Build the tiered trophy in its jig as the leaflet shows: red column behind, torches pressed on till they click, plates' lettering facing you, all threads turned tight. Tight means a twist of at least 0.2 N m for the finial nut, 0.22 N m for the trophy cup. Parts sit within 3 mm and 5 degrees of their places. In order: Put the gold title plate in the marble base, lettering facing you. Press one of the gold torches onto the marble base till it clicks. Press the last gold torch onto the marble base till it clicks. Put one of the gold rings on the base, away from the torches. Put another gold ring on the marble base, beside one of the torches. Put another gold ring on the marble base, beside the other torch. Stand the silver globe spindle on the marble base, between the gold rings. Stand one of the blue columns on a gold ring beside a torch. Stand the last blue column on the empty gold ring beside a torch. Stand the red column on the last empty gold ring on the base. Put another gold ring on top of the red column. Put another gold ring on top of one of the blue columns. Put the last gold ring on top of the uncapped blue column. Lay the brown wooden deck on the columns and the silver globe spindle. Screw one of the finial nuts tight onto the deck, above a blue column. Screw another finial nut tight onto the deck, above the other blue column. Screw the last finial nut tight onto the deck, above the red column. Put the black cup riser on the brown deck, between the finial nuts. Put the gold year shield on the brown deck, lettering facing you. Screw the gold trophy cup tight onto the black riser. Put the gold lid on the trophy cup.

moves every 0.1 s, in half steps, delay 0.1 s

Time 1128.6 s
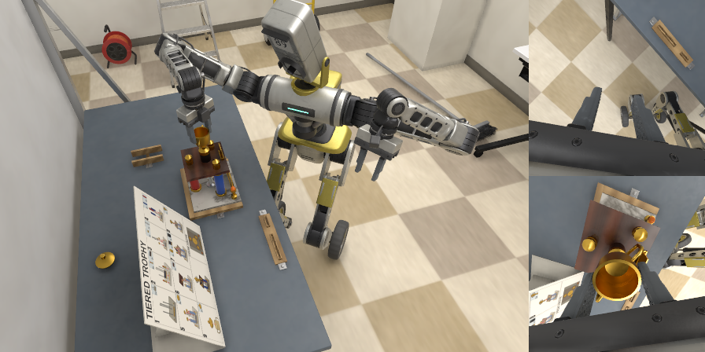C547 R441714492500600500565500576057e413671557 L564707439481595477424500565042e633695462

R498500501502500499540
R498500501502498499540
R500500500500498500513
R502500499500492500500
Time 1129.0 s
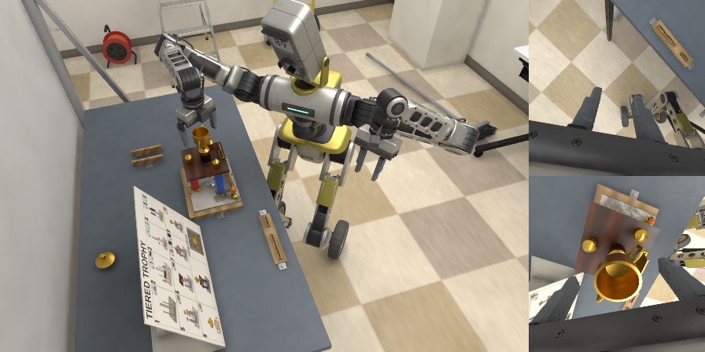C547 R441714492500600500565499576110e413671557 L564707439481595477424500565042e633695462

R500500500500456500500
R500500500500418500500
R500500500500398500500
R500500500500392500500
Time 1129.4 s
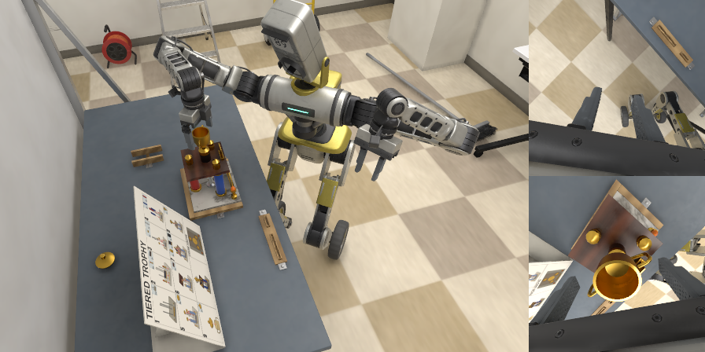C547 R441714492500600500528500596110e412673556 L564707439481595477424500565042e633695462

R500500500499390498500e493514495
R500502500500390500500
R500500500500390500500
R500500500500390500500e495512494
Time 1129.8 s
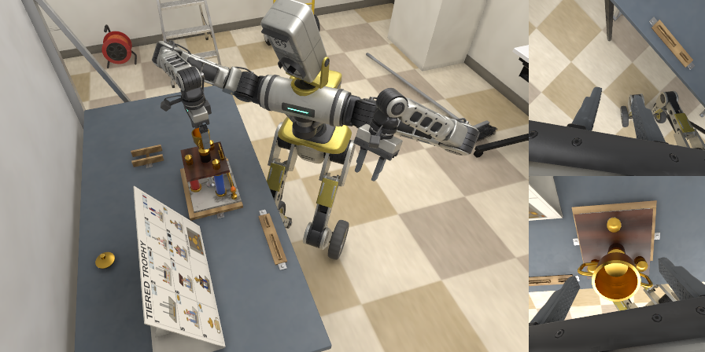C547 R441714492500600500448500585110e410676554 L564707439481595477424500565042e633696462

R500500500499390498500
R500500500499390498500
R500500500500390500500e495512494
R500500500500390500500
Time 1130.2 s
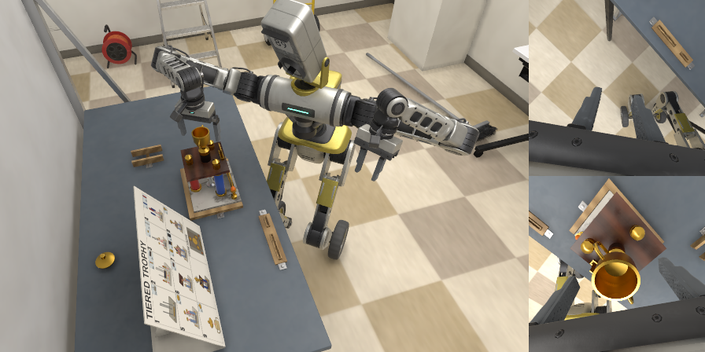C547 R441714492500600500400500508110e408680552 L564707439481595477424500565042e633696462

R500500500500390500500
R500502500500390500500e496510495
R500500500500390500500
R500500500499390498500
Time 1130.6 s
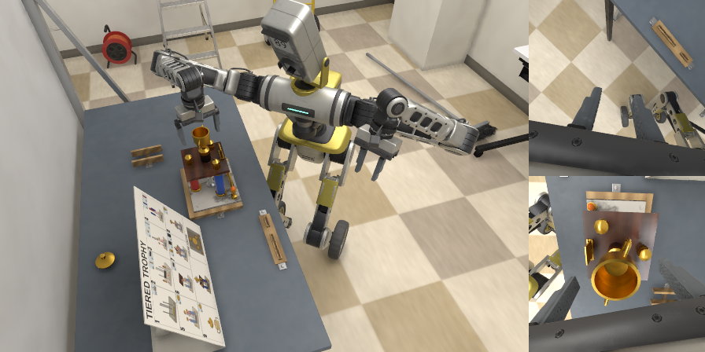C547 R441714492500600500427500431110e407682551 L564707439481595477424500565042e633696462

R500500500499390498500e496510495
R500500500500390500500
R500500500500390500500
R500502500500390500500
